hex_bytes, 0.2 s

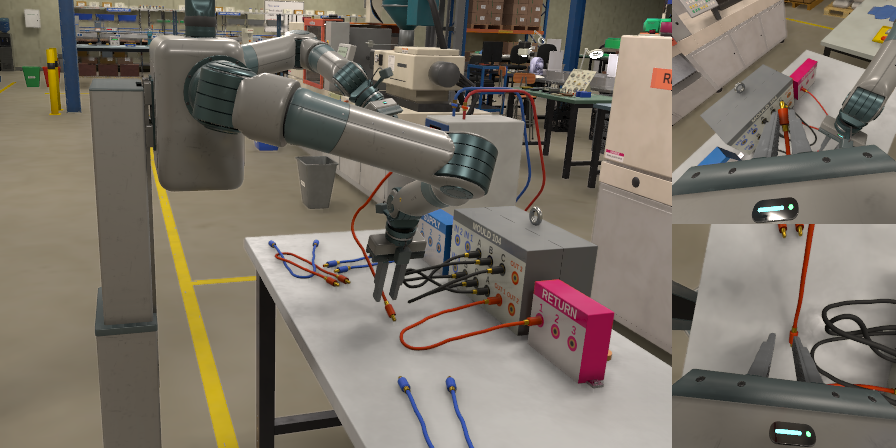R 139 623 1537, -11 95 28, 94 0 35, 32. L 215 301 1654, 68 64 -36, -47 0 -88, 17. Base. Camera 1544, 1 28 96, 100 -3 0

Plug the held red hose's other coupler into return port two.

80086D9258197DC77BC077FA7EF800800800800FF8800800800
